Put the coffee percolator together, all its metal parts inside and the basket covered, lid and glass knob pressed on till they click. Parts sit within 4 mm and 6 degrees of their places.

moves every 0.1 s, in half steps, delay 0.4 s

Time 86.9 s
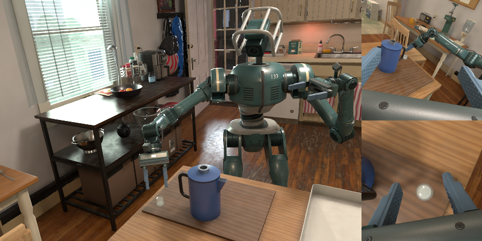C519 R469640466506580441400501491058e480607571 L614567505403506477476490597110e686631545

hold
R501516502
R500532504
R500540504
R501536502500500500487
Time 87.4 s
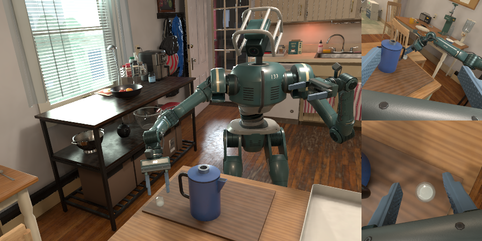C519 R470644465507580440401500488058e481609571 L614567505403506477476490597110e686631545

R500530500
R500522500
R500512500
hold
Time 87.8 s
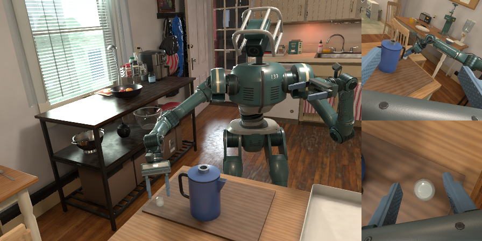C519 R470649466507580440401500488058e481611572 L614567505403506477476490597110e686631545

hold
R500498500500500500460
R500498500500500500460
R500500500500500500460
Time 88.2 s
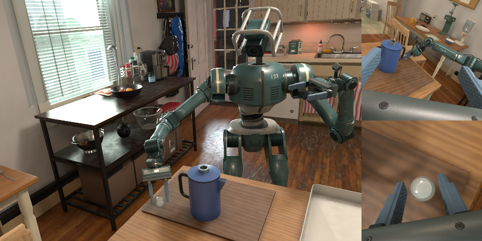C519 R470654466507580440401500488045e482612572 L614567505403506477476490597110e686631545

R500500500500500500466
R498496501
R495478502500502500500
R490454502500506500500
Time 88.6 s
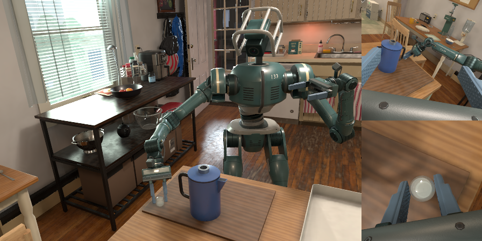C519 R470654466507580440401500488034e482612572 L614567505403506477476490597110e686631545

R486428504500508500500
R486410504500508500500
R494400501500508500500
R505398498500510500500e495472485
